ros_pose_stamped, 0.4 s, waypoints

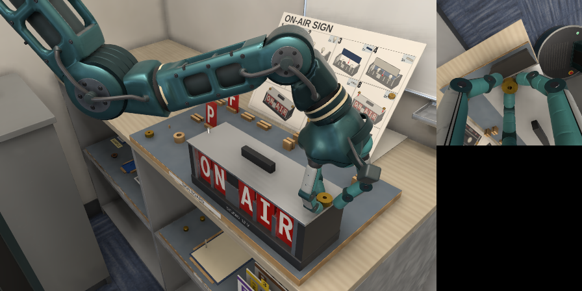R 503 -254 154, 0 0 -100, -77 63 0, 25, tips 0 -20 152, 18 10 152, -18 11 152. Base. Camera 220 -598 555, 25 78 -57, 94 -34 -6
pose: {position: {x: 0.5026, y: -0.2540, z: 0.1537}, orientation: {x: -0.428, y: 0.904, z: -0.001, w: 0.001}}
gripper: {position: 0.0248}
thumb: {thumb_x: 0.0000, thumb_y: -0.0201, thumb_z: 0.1518}
index: {index_x: 0.0180, index_y: 0.0104, index_z: 0.1522}
middle: {middle_x: -0.0184, middle_y: 0.0106, middle_z: 0.1521}
base: {forward: 0.0000, left: 0.0000, turn_left: 0.000}

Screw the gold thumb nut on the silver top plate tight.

pose: {position: {x: 0.5025, y: -0.2533, z: 0.1536}, orientation: {x: -0.298, y: 0.954, z: -0.001, w: 0.001}}
gripper: {position: 0.0048}
thumb: {thumb_x: 0.0000, thumb_y: -0.0113, thumb_z: 0.1478}
index: {index_x: 0.0056, index_y: 0.0036, index_z: 0.1461}
middle: {middle_x: -0.0066, middle_y: 0.0041, middle_z: 0.1463}
